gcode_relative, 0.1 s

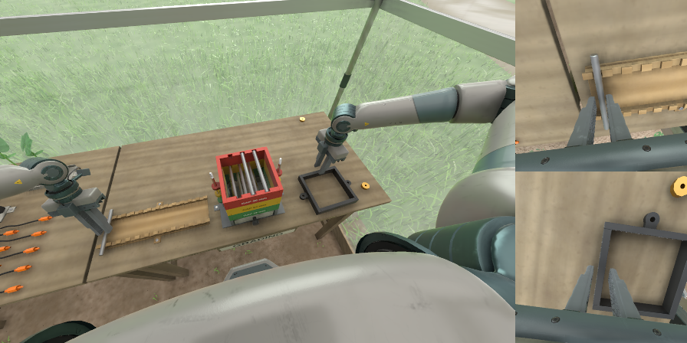R 478 -385 57, 0 -1 -100, -100 -5 0, 28. L 432 469 36, -35 -1 -94, 0 -100 0, 19. Base. Camera 125 -18 657, 55 -14 -82, -25 -97 0

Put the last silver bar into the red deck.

G4 P0
